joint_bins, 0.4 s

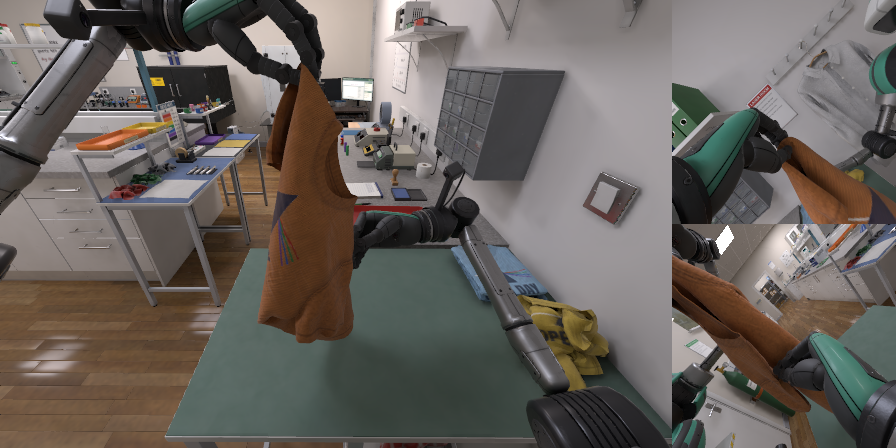R joints 43 13 -14 75 107 -96 19, 447 -26 1187, -78 61 -11, 62 79 -1, 0, tips 13 49 124, 23 50 126, 2 47 125, -12 47 122, -28 49 109. L joints 85 33 -42 77 139 -78 -52, 450 37 1430, -6 -71 -70, 23 67 -70, 0, tips 17 -46 121, 20 -60 126, 5 -57 125, -12 -53 121, -28 -55 109. Torso joints 367. Base. Head 0 30. Camera 102 0 1447, 85 0 -52, 0 -100 0

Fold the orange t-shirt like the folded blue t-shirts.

125 130 130 133 127 132 131 0 128 128 128 128 128 128 128 128 128 128 128 128 128 128 128 128 130 128 130 127 130 129 0 128 128 128 128 128 128 128 128 128 128 128 128 128 128 128 128 128 128 128 128 128
